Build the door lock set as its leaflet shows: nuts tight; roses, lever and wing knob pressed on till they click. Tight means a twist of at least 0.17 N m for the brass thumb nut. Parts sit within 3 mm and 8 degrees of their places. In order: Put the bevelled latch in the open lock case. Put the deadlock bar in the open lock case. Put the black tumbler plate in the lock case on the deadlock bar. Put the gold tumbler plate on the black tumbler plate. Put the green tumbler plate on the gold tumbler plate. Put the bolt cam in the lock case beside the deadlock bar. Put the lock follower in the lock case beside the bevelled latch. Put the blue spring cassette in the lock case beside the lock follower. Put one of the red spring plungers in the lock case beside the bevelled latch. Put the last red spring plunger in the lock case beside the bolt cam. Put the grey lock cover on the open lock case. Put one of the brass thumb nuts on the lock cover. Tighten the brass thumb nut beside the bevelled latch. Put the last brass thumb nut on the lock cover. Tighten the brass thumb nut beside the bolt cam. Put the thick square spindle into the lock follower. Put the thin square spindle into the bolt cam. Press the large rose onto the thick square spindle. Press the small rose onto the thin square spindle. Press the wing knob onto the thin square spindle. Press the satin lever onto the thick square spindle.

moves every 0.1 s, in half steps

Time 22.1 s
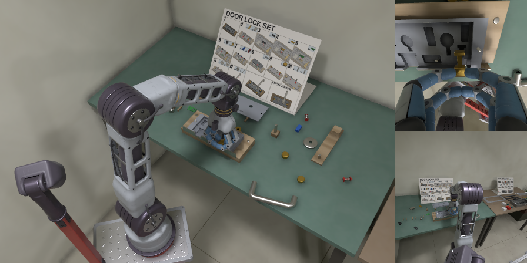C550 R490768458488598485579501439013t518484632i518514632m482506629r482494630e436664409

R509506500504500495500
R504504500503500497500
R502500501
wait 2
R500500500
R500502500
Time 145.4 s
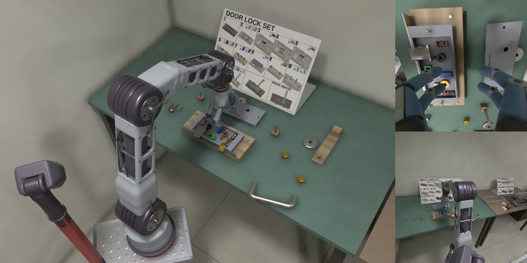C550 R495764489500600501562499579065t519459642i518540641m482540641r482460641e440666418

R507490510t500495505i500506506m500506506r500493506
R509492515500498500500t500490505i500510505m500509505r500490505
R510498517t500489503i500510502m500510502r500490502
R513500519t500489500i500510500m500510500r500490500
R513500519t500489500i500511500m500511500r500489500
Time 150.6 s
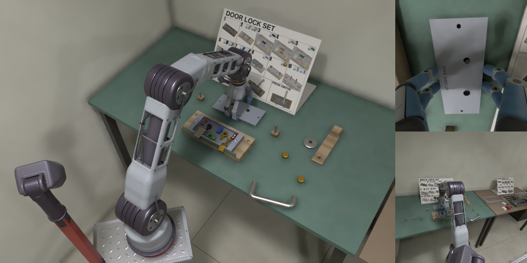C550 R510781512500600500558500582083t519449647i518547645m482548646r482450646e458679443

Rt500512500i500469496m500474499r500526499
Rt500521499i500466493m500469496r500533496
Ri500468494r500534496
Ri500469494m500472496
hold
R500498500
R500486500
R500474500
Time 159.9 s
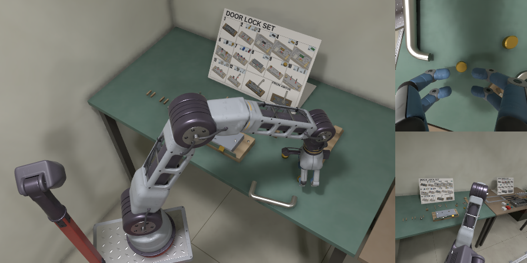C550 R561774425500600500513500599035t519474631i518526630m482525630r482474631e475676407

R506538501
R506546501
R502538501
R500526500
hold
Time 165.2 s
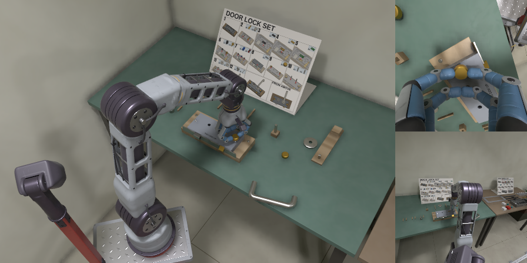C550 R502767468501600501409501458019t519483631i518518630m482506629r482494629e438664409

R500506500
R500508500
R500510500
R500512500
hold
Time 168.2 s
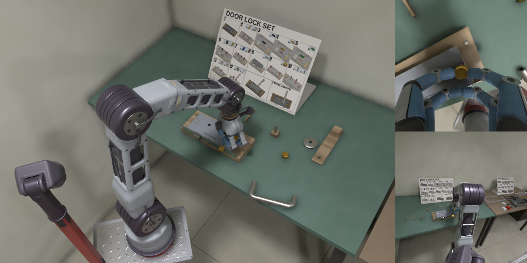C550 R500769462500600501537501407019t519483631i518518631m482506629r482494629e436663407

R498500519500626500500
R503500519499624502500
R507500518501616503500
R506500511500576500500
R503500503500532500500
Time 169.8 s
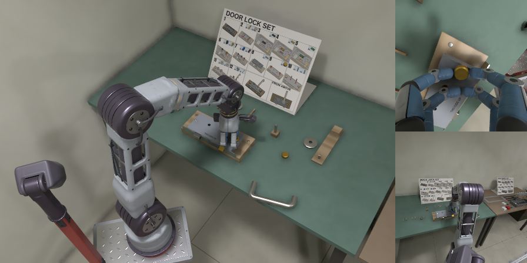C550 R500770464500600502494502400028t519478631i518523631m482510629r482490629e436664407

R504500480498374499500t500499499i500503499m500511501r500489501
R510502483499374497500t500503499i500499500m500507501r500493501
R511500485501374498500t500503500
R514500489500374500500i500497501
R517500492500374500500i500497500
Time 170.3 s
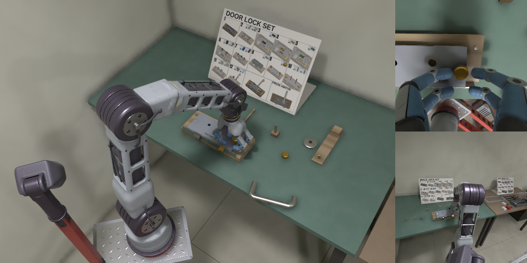C550 R502770460500600501587500452030t519478630i518524631m482521630r482479630e436663406

R519500495501374498500
R520500500501374498500
R520498504499374497500i500499500
R517500510499374497500
R514500513500374500500
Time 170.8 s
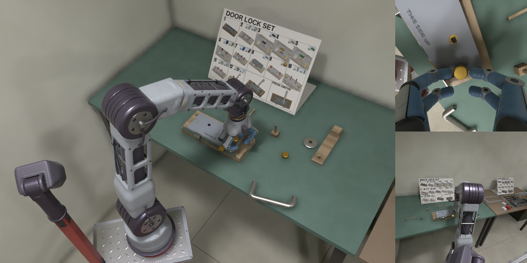C550 R507770460501600501582499558028t519478630i518522631m482521630r482479630e439664408

R512500516500374500500
R510498517501374498500
R504500517501374498500
R501500518501374498500
R496500520499374497500
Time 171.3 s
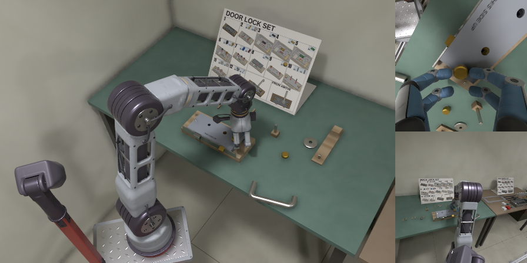C550 R509770464500600502483498599027t519478630i518522631m482521630r482479630e442665411

R490500517499374497500
R487500514500374500500
R484500511500374500500
R483500510501374498500
R481500505501374498500
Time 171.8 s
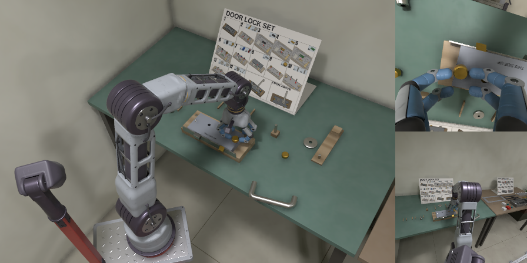C550 R505769468500600501404500528027t519478630i518522631m482521630r482479630e441665412

R483500499500376500500
R484500497500384500500
R488500497501424498500
R495500498501468498500
hold
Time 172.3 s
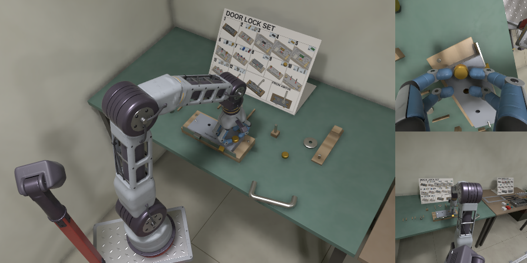C550 R502770468501600502413501451027t519478630i518522631m482521630r482479630e439664410

hold
R500500500500502500500t500502500i500498500m500499500r500501500
R500500500500504500500t500505500i500495500m500496500r500504500
hold
R502500501500502500500t500504500i500495500m500496500r500504500
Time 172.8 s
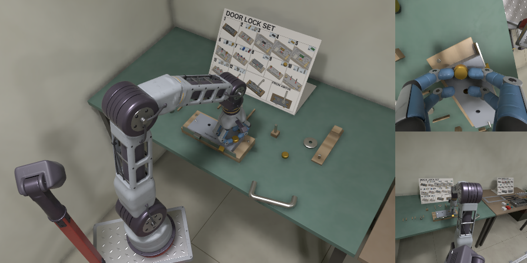C550 R502770468501600502412501453022t519481631i518519631m482519630r482481630e439664410

R502500501500502500500t500498500i500501500m500496501r500504501
R502502501500512500500m500496501r500504501
R507502503499552502500i500500499m500495500r500505500
R514502504499596502500t500508496i500487494m500490494r500510494
R519500502499620502500t500517491i500475485m500480486r500520486
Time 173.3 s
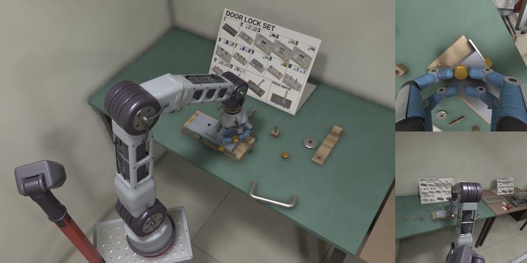C550 R504770468500600501401500486022t519481630i518519630m482511630r482488630e440665411

R521500498500624500500t500522486i500469477m500475479r500525479
R518498493500626500500t500520487i500470479m500481486r500519486
R516498489500626500500t499521487i500468478m500481487r500519487
R513498486501626503500
R510500483501626503500
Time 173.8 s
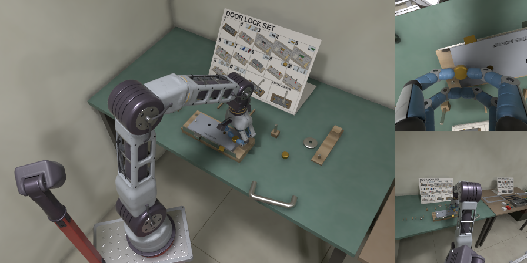C550 R508770466500600501444499583019t518482631i518517631m482505626r482494626e442665412

R508500482499626502500
R504500482499626502500
R499500482500626500500
R495500482500626500500i500470478m500482487
R492500483500626500500m500483487r500518486
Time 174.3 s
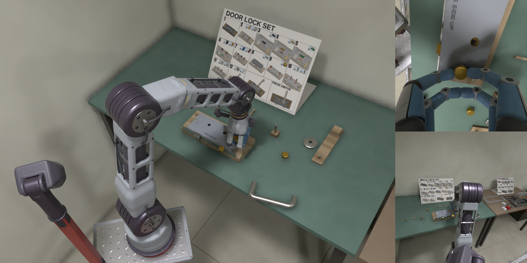C550 R508770461500600501550499587019t517483631i518517631m482505626r482494626e440664409

R487502485499626502500t502520487i500471479m500483488r500517487
R485500489499626502500m500484488
R483500495499626502500t501519487i499471480r500517488
R480500500500626500500i499472481m500484489
R481500505500626500500t498519488i499473482m500485490r500516489
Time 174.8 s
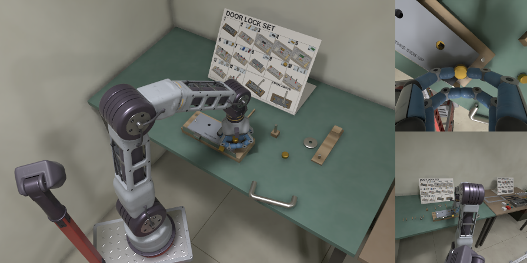C550 R504770459500600501600500504018t520483631i518517631m482505626r482494626e437664407

R483500510502626501500t499517489i500474483m500486491r500514490
R484502512502626501500t500516490i500476485m500488492r500512492
R487500514499626502500t501515490i500477486m500490493r500511493
R490500517499626502500t500514491i499479487m500491494r500509494
R496500520501626503500t499513492i499481489m500493496r500508495
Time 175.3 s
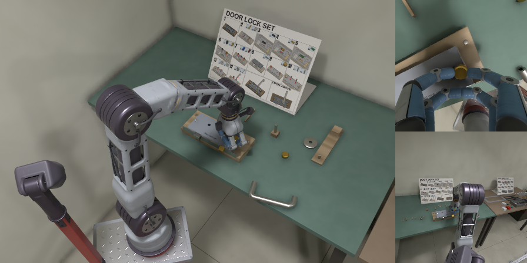C550 R500770462500600501537501407018t519483631i518517631m482505626r482494627e435663407

R499500522502626501500t499512493i500482490r500507496
R502500521500626500500t500511493i500483490m500494497r500506496
R507500518500618500500i500483491m500495497r500505497
R506500511501576503500t500510494i500484491m500496497
R503500503502530501500m500496498r500504498
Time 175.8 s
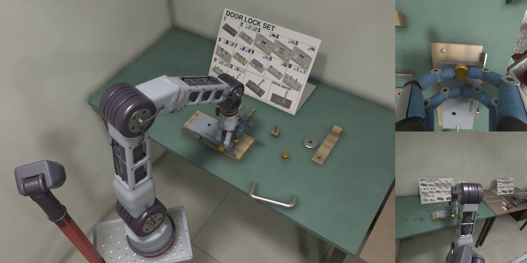C550 R500770466500600501443501418019t519483631i518518631m482505626r482494627e437664409

Ri500484492
Rt500509495m500496498
Rt500507496i500488494m500497498r500503498
Rt500502498i500496498m500499499r500501499
R500500500500498500500t500499500i500500501m500501500r500499500
Ri500501500
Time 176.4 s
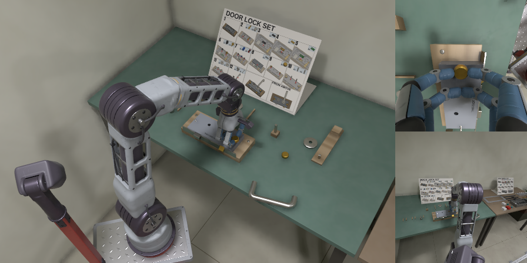C550 R501770466501600502441502419021t518482631i518518632m482507627r482493627e437664409

R500500500500488500500r500499500
R497502492500448500500t500499500i500501500m500501500r500499500
R496502485500404500500t500497500i500502500m500503500r500497500
R495500481500380500500t500494500i500506499m500510501r500491501
R499500482501374498500t500495499i500505499m500512502r500489502
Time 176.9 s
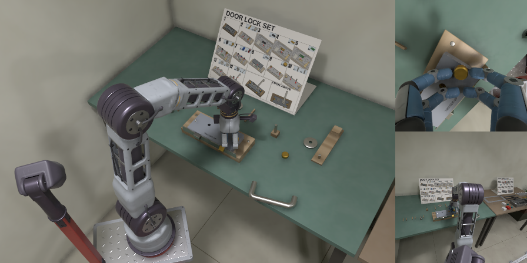C550 R500770464500600501494501400028t519478631i518522632m482510627r482489628e436664408

R504500482501374498500t500499500i500502499m500510503r500490503
R508500482499374497500t500502499i500499499m500506502
R512500483498374499500t500503500i500497500m500503502
R516500489500374500500m500502501
R518500493500374500500i500498500r500499500
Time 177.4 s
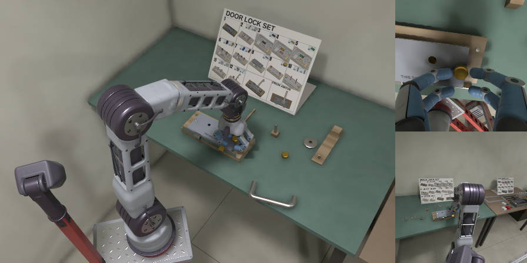C550 R503770460500600501592501461028t519478631i518522631m482521630r482480630e436663407

R519500495501374498500
R520500500501374498500
R520500504501374498500
R517500510499374497500
R514500513499374497500
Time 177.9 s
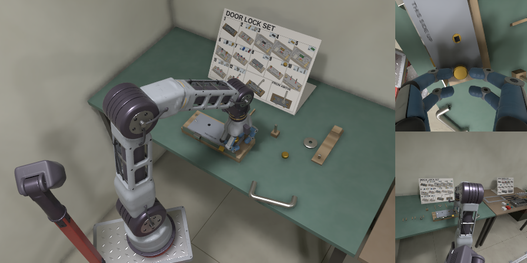C550 R507770460501600501575499566027t519479631i518522631m482521630r482479630e439664408

R511500516501374498500
R508500517500374500500
R505500518500374500500
R500500520501374498500
R496498520501374498500
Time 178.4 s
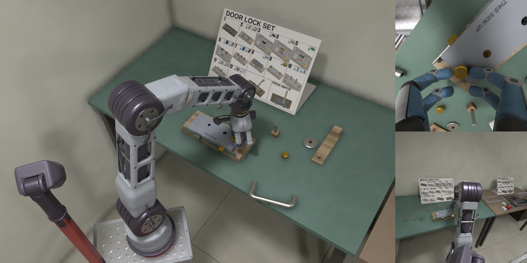C550 R509770465500600502473498596027t519479631i518522631m482521630r482479630e442665411

R490500517499374497500
R487500514499374497500
R484500511500374500500
R483500508500374500500
R482500505500374500500
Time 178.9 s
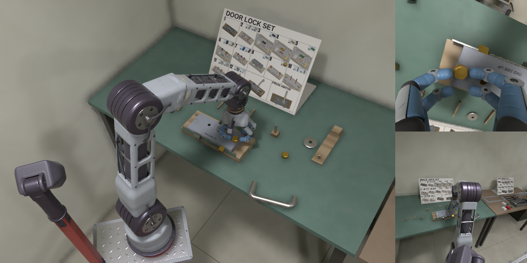C550 R505770468500600501404500528027t519479631i518522631m482521630r482479630e441665412

R480500500501374498500
R482500496501384498500
R489500495501424498500
hold
R500500500500494500500
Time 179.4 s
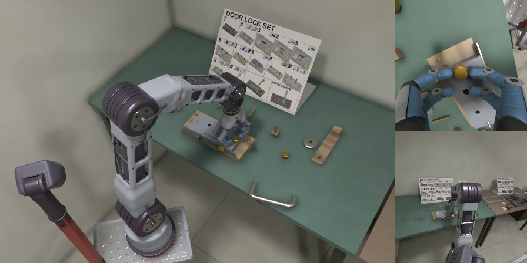C550 R502770468501600502412501452027t519479631i518522631m482521630r482479630e439664410

hold
hold
R500500500500502500500t500502500i500498500m500498500r500502500
R500500500500504500500t500505500i500495500m500495500r500505500
Ri500495500
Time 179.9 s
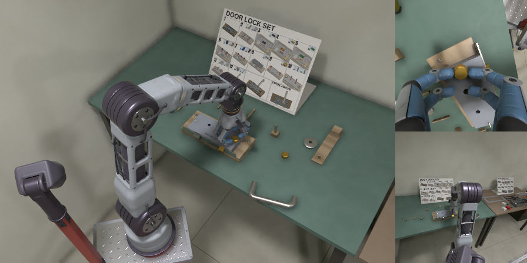C550 R502770468501600502412501453022t519481631i518519631m482519631r482482630e439664410

R500500500500502500500t500501500i500498500m500495500r500505500
R500500500500502500500t500498499i500500499m500495500r500505500
R502502501500512500500t500500499i500498499m500499500r500501500
R507502503499552502500t500508496i500486493m500489494r500511494
R515500505499596502500t500516491i500475485m500480486r500520486
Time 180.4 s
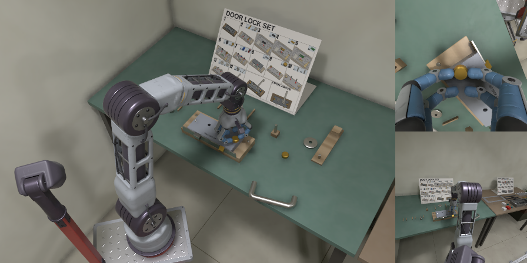C550 R503770468500600501403500476020t519482630i518518630m482510628r482490628e439664411

R519500502500620500500t500520487i500470478m500474480r500525480
R521498498500626500500m500482487r500518487
R518498493499626502500t500521487i500469478m500481487r500519487
R516498488501626503500
R513498486500626500500t499521487
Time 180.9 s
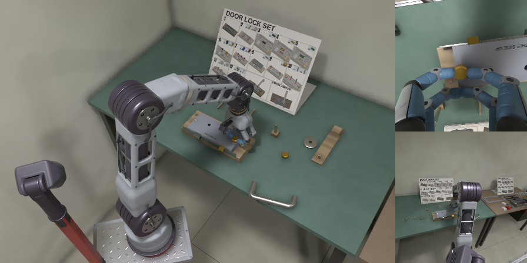C550 R508770467500600502435499576018t520483630i518517630m482506626r482495626e442665412

R508498482499626502500
R504500480499626502500
R502500481501626503500t499520487i500470479m500482487r500518487
R497500481500624500500t499517489i500472482m500484489r500515490
R492500483500626500500t500515490i500475484m500487491r500512492
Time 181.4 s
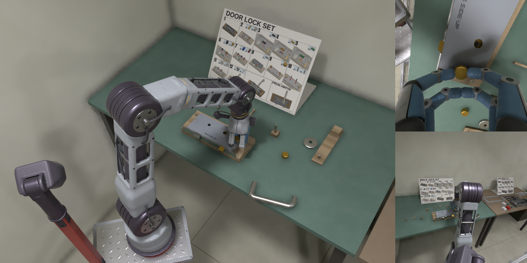C550 R508770462501600501540499592018t517483631i518518631m482506626r482495626e441665410

R489500484500626500500t501514492i500477487m500489494r500510494
R486502487501626503500t501513492i500478487m500491494r500509494
R484500491499626502500t500512493i500480489m500491495r500508496
R483500495499626502500m500493495r500507496
R481500498499626502500t500511493i500482490m500493496r500506496
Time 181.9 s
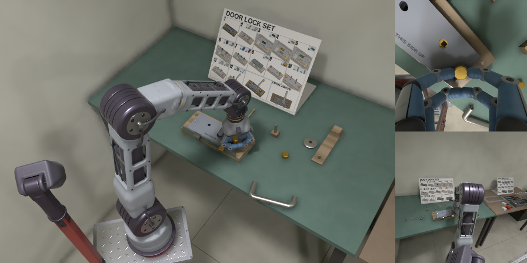C550 R504770459500600501600500504018t519483631i518517631m482506627r482495626e438664407

R481500503500626500500t500511494i500482491m500494497r500506497
R482500507500626500500t500510494i500483491r500505497
R484500511500626500500
R487500514501626503500m500495496
R490500517501626503500
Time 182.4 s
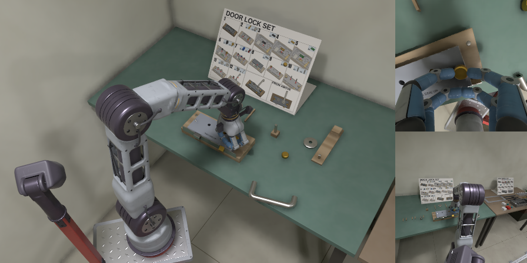C550 R500770461500600501547501412019t519483631i518517631m482506627r482494626e435663406

R494500519499626502500i500484492m500495497r500504498
R498500519499626502500r500504498
R503500519500626500500
R505500518500618500500
R506500511500576500500
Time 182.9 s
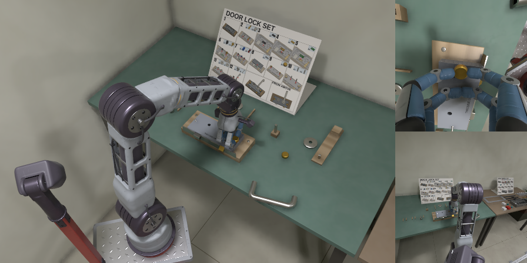C550 R500770466501600501452501412019t519483631i518517631m482506627r482494626e437664409

R503500503502530501500
hold
R500500500500500500500
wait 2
Rt500508496i500487494m500496498r500503498
R500500500500498500500t500503498i500495498m500499499r500501499
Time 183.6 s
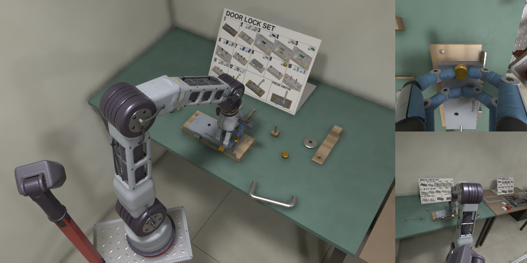C550 R500770466500600501441501419019t519483631i518517631m482506627r482494626e437664409

Rt500499500i500500501m500501500r500499500
R501500498500488500500i500501500
R497500492500448500500t500499500m500501500
R495500487500404500500m500501500r500499500
R495500482501380498500t500497499i500502499m500503500r500497500
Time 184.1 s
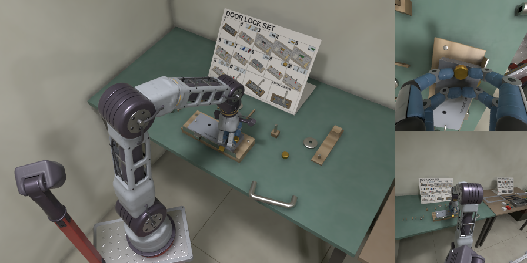C550 R500770465500600501473501404023t519480631i518519632m482508627r482493627e437664408

R500500480501374498500t500494500i500506499m500509501r500490501
R504500480500374500500t500496500i500506499m500511503r500488503
R508502482498374499500t500499500i500503500m500510503r500490503
R511502485501374498500t500502500i500499500r500494502
R516500489501374498500i500497500r500497501
